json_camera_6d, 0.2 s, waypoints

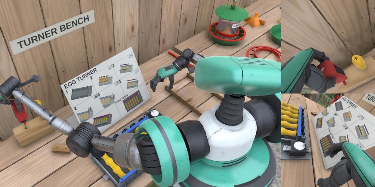R 108 -23 1497, -17 81 56, -96 -2 -27, 69, tips 15 5 124, 24 89 126, 6 88 125, -10 41 66, -21 39 60. L -522 54 1237, -1 72 69, 63 55 -56, 35, tips 15 -22 124, 23 -72 125, 6 -72 125, -10 -40 61, -21 -40 55. Base. Camera 1123, 1 -72 -70
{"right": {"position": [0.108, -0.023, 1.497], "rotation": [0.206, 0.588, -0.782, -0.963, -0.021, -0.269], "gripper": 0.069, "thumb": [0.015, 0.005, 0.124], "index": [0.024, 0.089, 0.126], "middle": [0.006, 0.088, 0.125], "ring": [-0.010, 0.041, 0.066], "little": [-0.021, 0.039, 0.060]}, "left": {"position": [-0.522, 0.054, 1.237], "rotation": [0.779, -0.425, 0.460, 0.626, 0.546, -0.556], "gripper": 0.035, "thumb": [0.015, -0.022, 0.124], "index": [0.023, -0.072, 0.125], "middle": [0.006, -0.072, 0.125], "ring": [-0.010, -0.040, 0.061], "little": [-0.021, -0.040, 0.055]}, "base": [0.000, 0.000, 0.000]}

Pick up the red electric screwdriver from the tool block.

{"right": {"position": [0.109, -0.023, 1.497], "rotation": [0.206, 0.588, -0.782, -0.963, -0.022, -0.270], "gripper": 0.069, "thumb": [0.015, 0.005, 0.124], "index": [0.024, 0.089, 0.126], "middle": [0.006, 0.088, 0.125], "ring": [-0.010, 0.041, 0.067], "little": [-0.021, 0.039, 0.060]}, "left": {"position": [-0.521, 0.026, 1.209], "rotation": [0.779, -0.425, 0.461, 0.626, 0.546, -0.556], "gripper": 0.021, "thumb": [0.020, -0.066, 0.104], "index": [0.021, -0.046, 0.116], "middle": [0.005, -0.047, 0.115], "ring": [-0.010, -0.040, 0.059], "little": [-0.021, -0.040, 0.053]}, "base": [0.000, 0.000, 0.000]}
